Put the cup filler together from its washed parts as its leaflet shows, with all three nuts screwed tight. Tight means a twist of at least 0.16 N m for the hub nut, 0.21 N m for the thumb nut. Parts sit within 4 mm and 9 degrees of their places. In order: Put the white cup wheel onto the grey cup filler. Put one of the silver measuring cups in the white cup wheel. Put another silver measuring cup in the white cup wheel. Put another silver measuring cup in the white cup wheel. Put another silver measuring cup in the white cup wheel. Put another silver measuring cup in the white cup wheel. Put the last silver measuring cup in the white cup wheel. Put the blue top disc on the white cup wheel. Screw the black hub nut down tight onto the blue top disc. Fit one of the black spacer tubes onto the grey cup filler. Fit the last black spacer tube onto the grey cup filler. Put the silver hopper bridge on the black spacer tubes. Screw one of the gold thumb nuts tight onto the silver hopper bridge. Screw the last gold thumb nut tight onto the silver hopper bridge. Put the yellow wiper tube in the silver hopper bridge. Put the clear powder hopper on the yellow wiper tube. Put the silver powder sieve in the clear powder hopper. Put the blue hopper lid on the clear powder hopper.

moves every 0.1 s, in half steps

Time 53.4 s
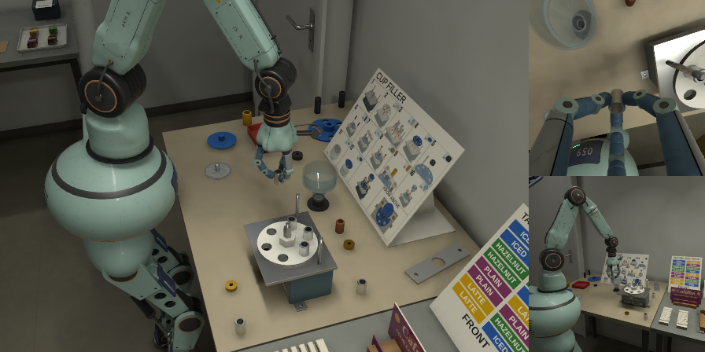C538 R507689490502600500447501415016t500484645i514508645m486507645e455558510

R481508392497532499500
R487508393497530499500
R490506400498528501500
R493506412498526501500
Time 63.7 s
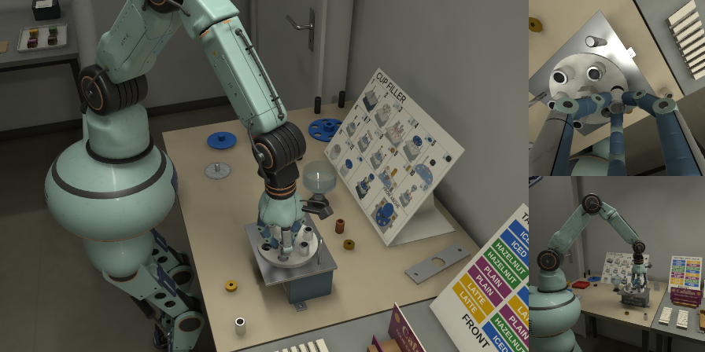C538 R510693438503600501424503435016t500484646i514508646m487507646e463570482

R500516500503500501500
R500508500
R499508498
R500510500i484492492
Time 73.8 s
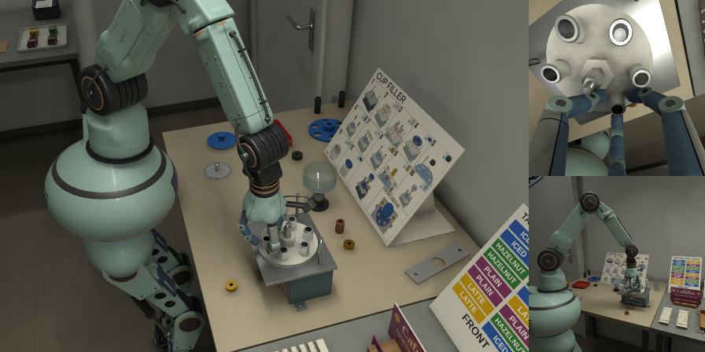C538 R501698446501600502436502423031t500476646i521512646m480512646e461568484

R499482503
R501462509500498500500
R504446527500492500500
R506440547500486500500
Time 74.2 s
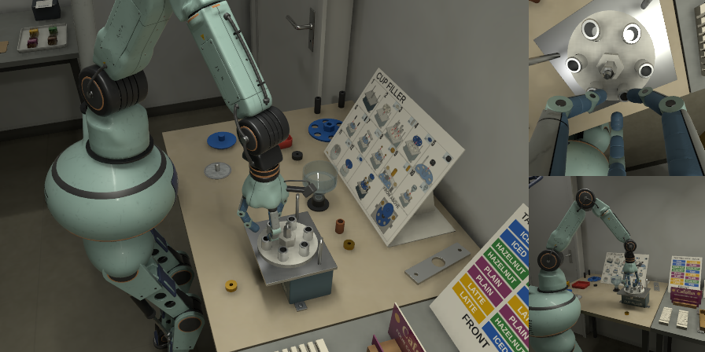C538 R501691449501600502438502422032t500476646i521512646m480512646e458564488

R509452574500480500500
R512468596500476500500t500493500i505503500m494503500
R516484605500476500500i506504500
R516498608501476502500
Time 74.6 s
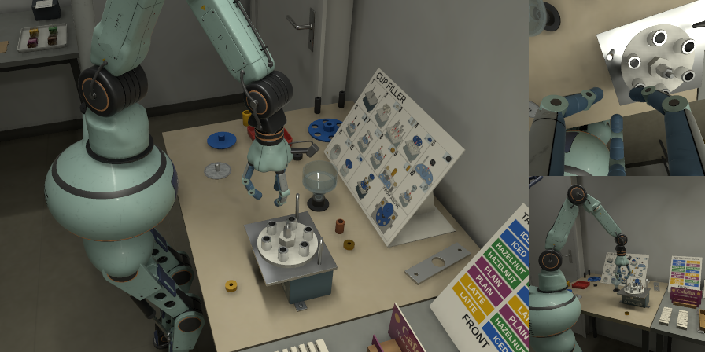C538 R504683471501600501454501411042t500470646i525514646m475514646e453558501

R513510607501476502500m497502500
R516516608503476501500
R517518610502476499500
R516520608502476499500
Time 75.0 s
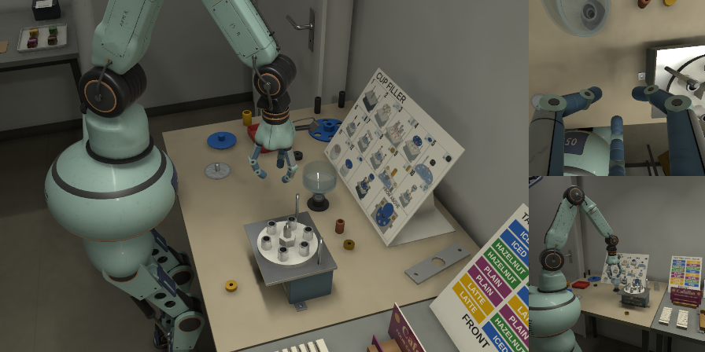C538 R507687494501600500470501405046t500469646i527516646m473516646e453557510

R518520607503476501500
R522520609501474502500
R526520608500474500500
R528520607502476499500
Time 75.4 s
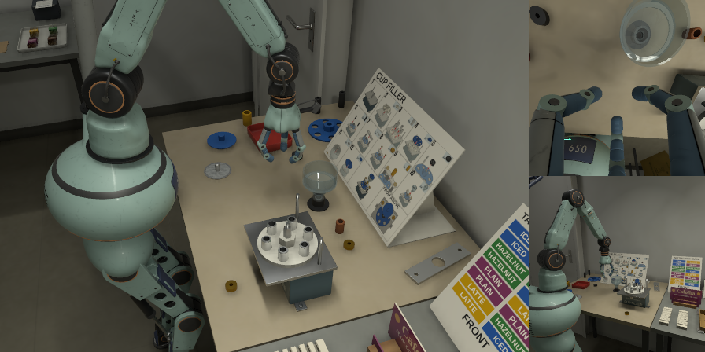C538 R512691518500600500489500401046t500469646i527516646m473516647e458559518

R531520605502476499500
R534520603502476499500
R539520602503476501500
R540520601503476501500
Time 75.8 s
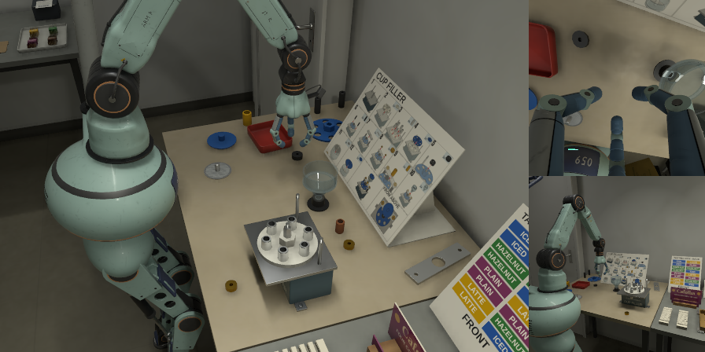C538 R519695540499600500507500400046t500469646i527516646m473516647e464564528

R543522601502476499500
R547520601502476499500
R549520600502476499500
R551520596502476499500
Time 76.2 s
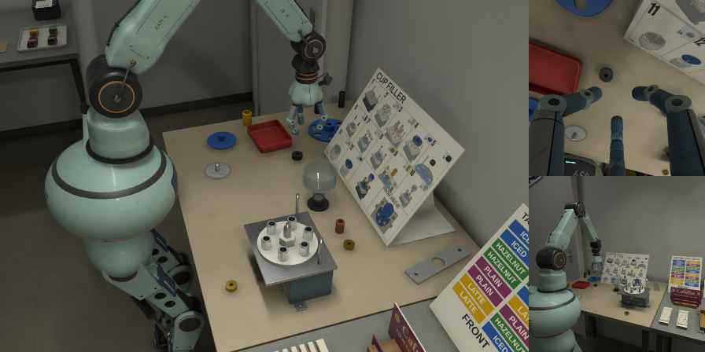C538 R529699562500600500525500403046t500469646i527516646m473516647e472572539

R553520595502476499500
R554520596502474499500
R552524597502474499500
R551526596502476499500
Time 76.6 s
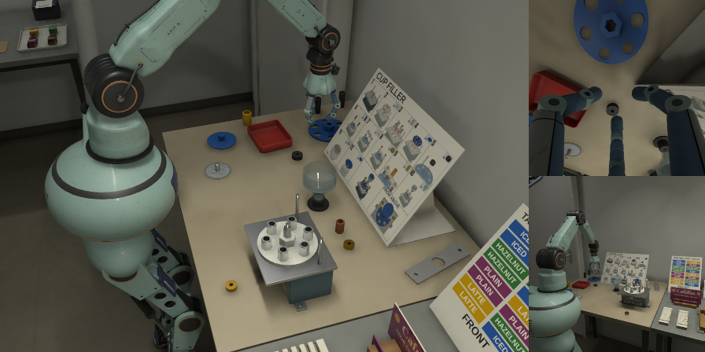C538 R540704583499600500543500410046t500469646i527516646m473516646e480584550

R548530588502478499500
R544536581501478497500
R535542566501480497500
R527546550502484499500
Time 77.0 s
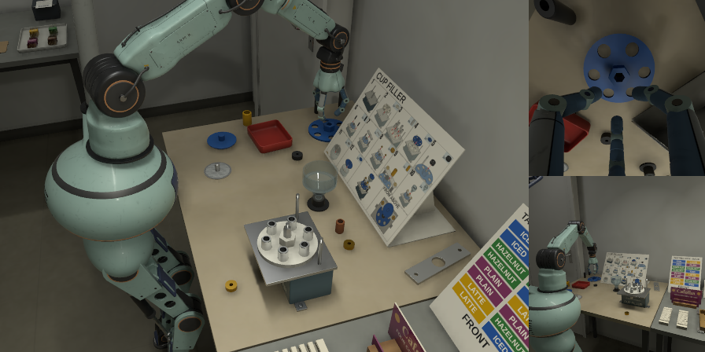C538 R548711598500600499555500417046t500469646i527516646m473516646e486601560

R518542529502490499500
R509534513
R503520505502498499500
hold
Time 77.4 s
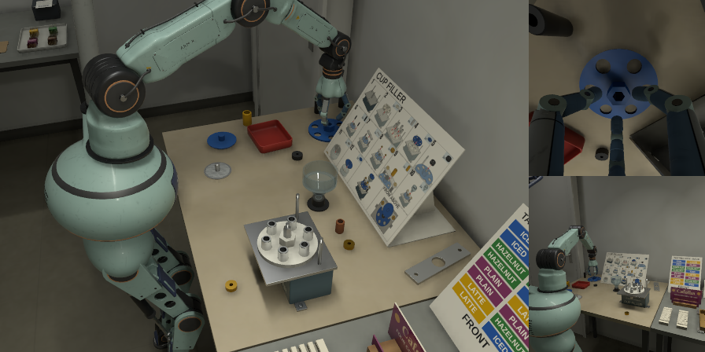C538 R551718602500600500560500420046t500469646i527516646m473516647e488609563

hold
hold
R502516496
R502532496
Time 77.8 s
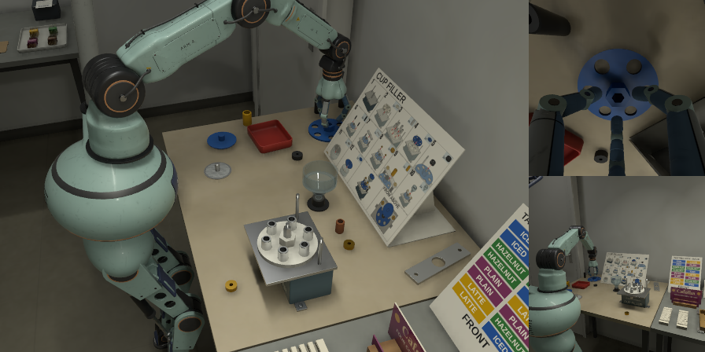C538 R551720602500600500560500420046t500469646i527516646m473516646e489610563

R503534498
R502528499
R500516500
hold
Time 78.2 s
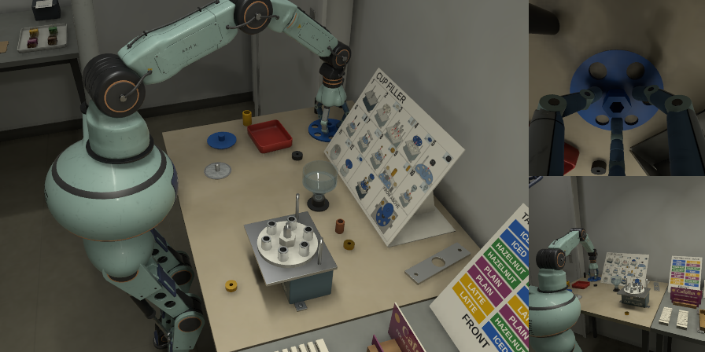C538 R551725602500600500560500420046t500469646i527516646m473516646e490614563

hold
Rt500505500i495497500m505497500
Rt500511500i490494500m510494500
Rt500511500i490494500m510494500
Rt500502500i497498499m503498499
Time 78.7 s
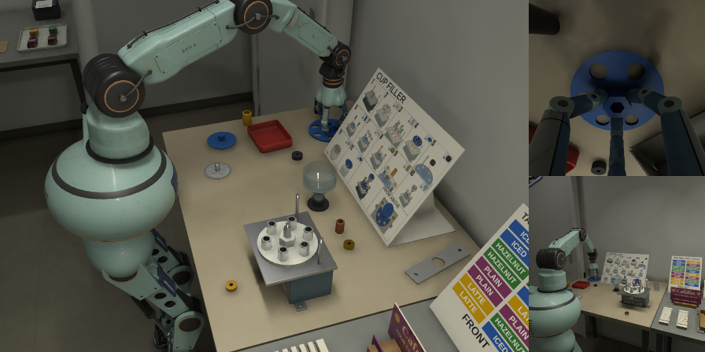C538 R551725602500600500560500420030t500478647i520512647m480512647e490614563

Rt500507497i490494495m510494495
Rt500515492i480488488m520488488
Rt500520489i475486484m525486484
Ri476486485m524487485
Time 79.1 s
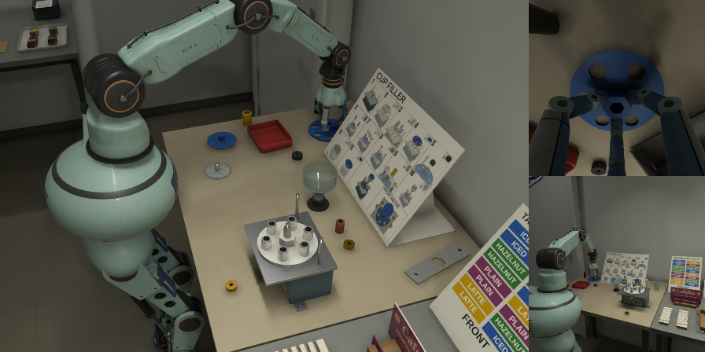C538 R551725602500600500560500420027t500479645i519511645m481511645e490614563

Rt500518491
Rm523486486
hold
R500496500
R500480500
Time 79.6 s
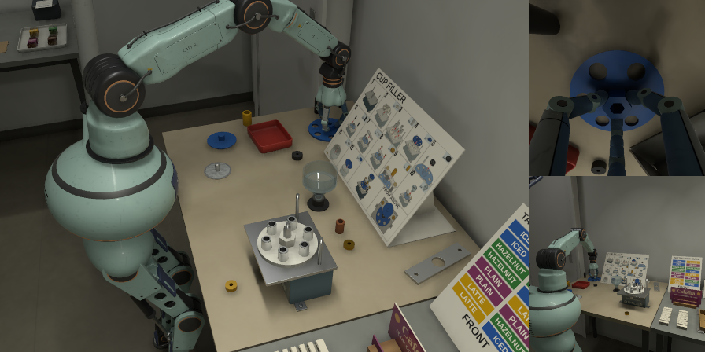C538 R551725602500600500560500420027t500479645i519511645m481511645e490614563

R500460500500498500500
R500434500500494500500
R497416499500492500500
R495400496500490500500
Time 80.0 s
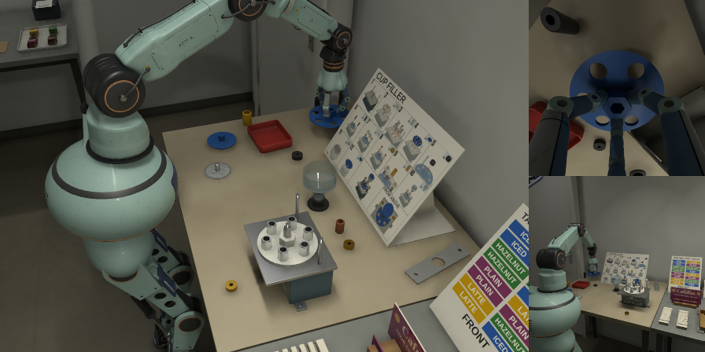C538 R551709602501600500563500422027t500479645i519511645m481511645e487605561

R488396489498488501500
R477396477498488501500
R467406459500488500500
R466430433500488500500
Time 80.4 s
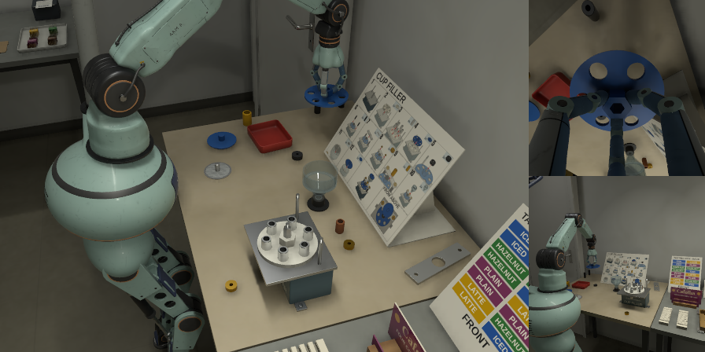C538 R546688595501600500570500429027t500479645i519511645m481511645e480588556

R469454409498488501500
R472476396498488501500
R474486392498490501500
R477488392498490501500
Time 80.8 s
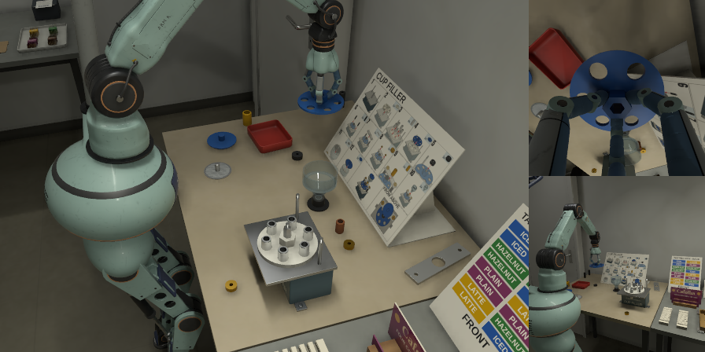C538 R540683575501600500575499434027t500479645i519511645m481511645e473574544

R477488392498488501500
R476490390498488501500
R476490390498488501500
R474488392498488501500
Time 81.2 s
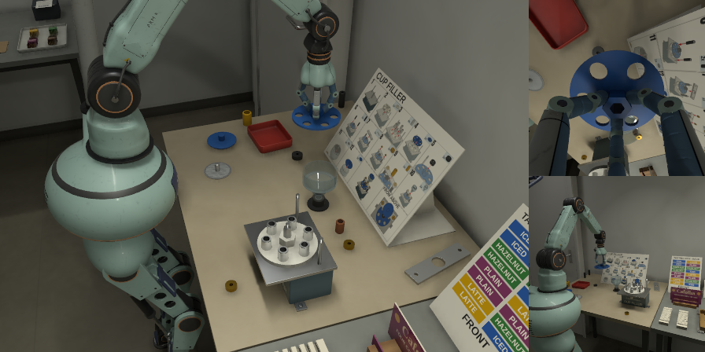C538 R535681549501600500582499442027t500479645i519511645m481511645e467566533

R474488392498488501500
R475488389498488501500
R477488392498488501500
R476488390498488501500
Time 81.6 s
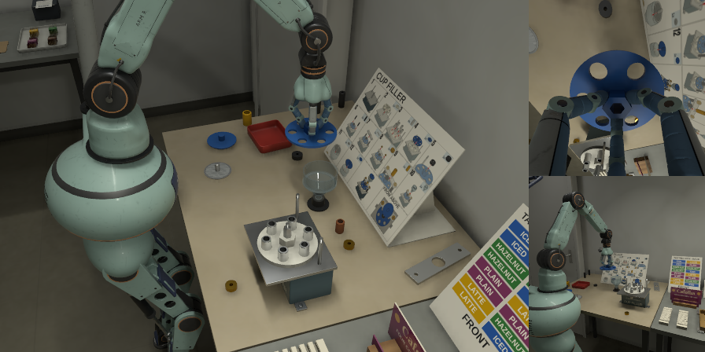C538 R529678525501600500587500450027t500479645i519511645m481511645e461561523

R474490392498490501500
R475490393498490501500
R477488392498488501500
R477488392498488501500
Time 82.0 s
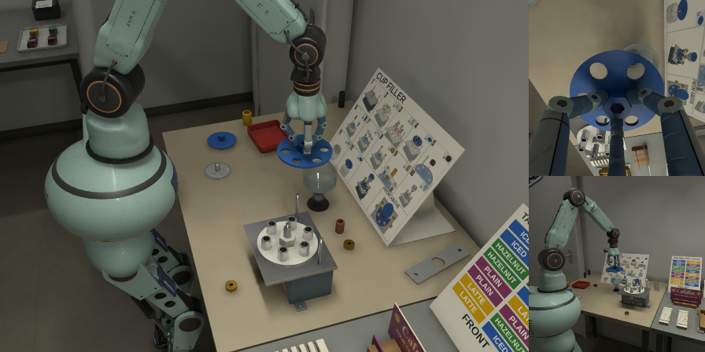C538 R524676501500600501591500458027t500479645i519511645m481511645e457559515

R476488390498488501500
R475490393497488499500
R477488392497488499500
R476488390498488501500
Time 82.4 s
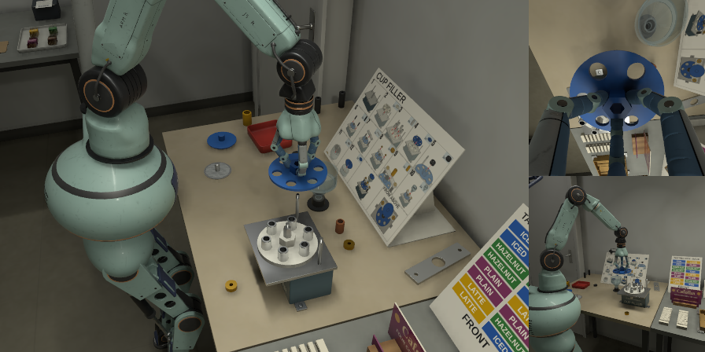C538 R518673477501600500594499466027t500479645i519511645m481511645e455558507

R477490392498490501500
R477492397498490501500
R479498403498490501500
R483516419499490498500
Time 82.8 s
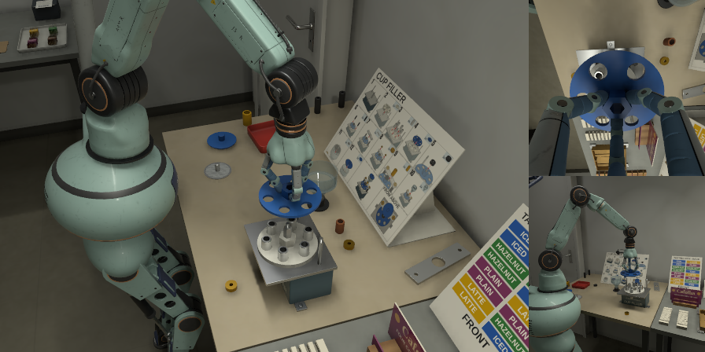C538 R513673456500600501597500474027t500479645i519511645m481511645e455560498

R489534442499492498500
R492540467
R498534487498498501500
R501520497
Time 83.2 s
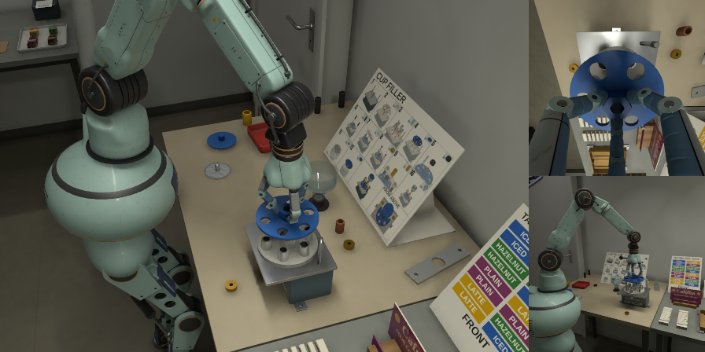C538 R512680449501600501597500477027t500479645i519511645m481511645e458563492

hold
Ri477485486
hold
R500500500
R500508500
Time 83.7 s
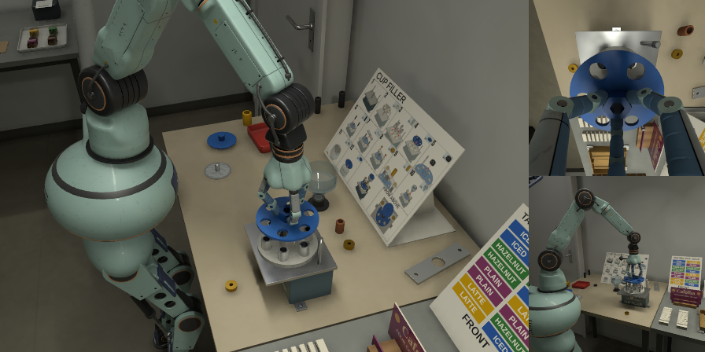C538 R512681449500600500597500477027t500479645i519511645m481511645e459563492

R500516500500498500500
R500522500
R500524500
R500518500
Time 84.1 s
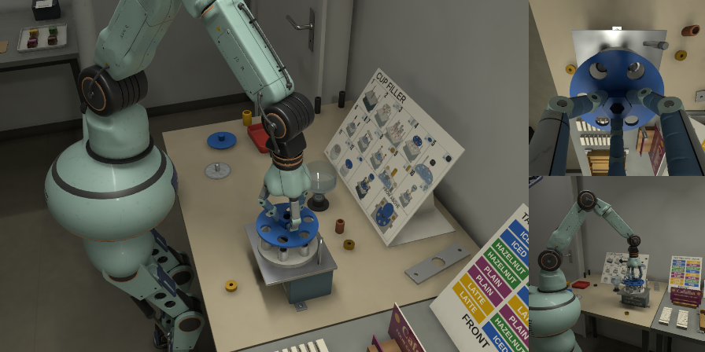C538 R512686449500600500598500478027t500479645i519511645m481511645e461565490

R500510500
R500508500
R500508500
hold
